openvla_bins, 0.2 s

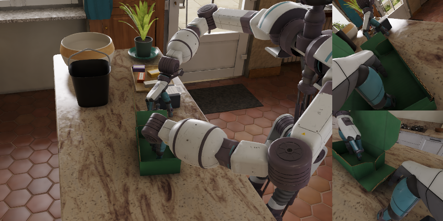R -24 30 1627, 22 95 20, -84 29 -46, 54, tips 21 7 154, 22 108 155, 8 55 92. L -35 183 1393, -4 84 55, 12 55 -83, 39, tips 21 -17 154, 21 -98 155, 9 -55 93. Base. Camera 938, 3 -84 -55

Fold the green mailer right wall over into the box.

127 127 121 126 111 129 40 128 142 126 129 115 127 128 128 127 128 128 128 128 128 128 103 128 128 128 128 128 128 128 128 128 128 128 128
